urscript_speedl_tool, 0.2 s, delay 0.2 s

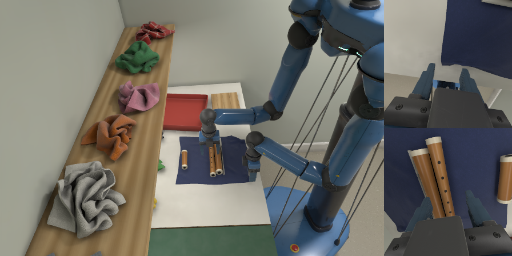R 7 1026 934, 0 100 0, -100 0 0, 66. L 192 1054 804, 0 100 0, 2 0 100, 50. Base. Camera 1855, -5 68 73, 100 8 0

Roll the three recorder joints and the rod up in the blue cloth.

speedl(in_tool([0.002, 0.124, -0.013, 0.00, 0.00, 0.00]), a=5) # right
rq_move(89) # right
speedl(in_tool([0.000, 0.000, 0.000, 0.00, 0.00, 0.00]), a=5) # left
rq_move(121) # left
set_base([0.000, 0.000, 0.00])
